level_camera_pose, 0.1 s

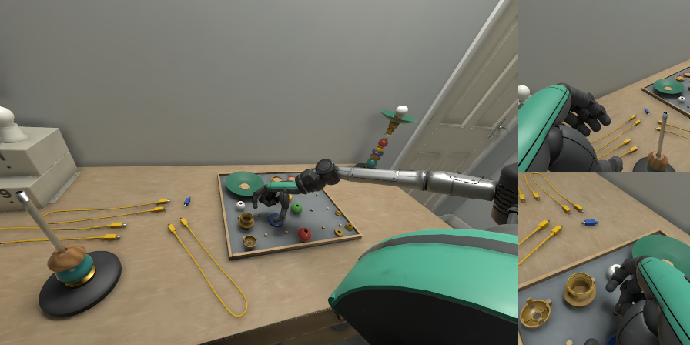R 82 414 401, -29 89 -36, -79 -1 61, 41, tips 15 9 116, 15 85 117, 6 44 74, -10 40 66, -22 39 60. L -459 149 125, 58 79 21, -1 26 -97, 39, tips 15 -20 124, 21 -74 125, 4 -74 125, -12 -75 122, -28 -77 109. Base. Head -41 24. Camera 475, 8 55 83, 99 -15 0
R520604350471589464421499561041t500500500i500500500m500500500r500500500l500500500 L385537281558579521499526403039t500500500i500500500m500500500r500500500l500500500 B500500500 E500500

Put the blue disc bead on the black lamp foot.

R529607354471588462419499559041 Li500501500
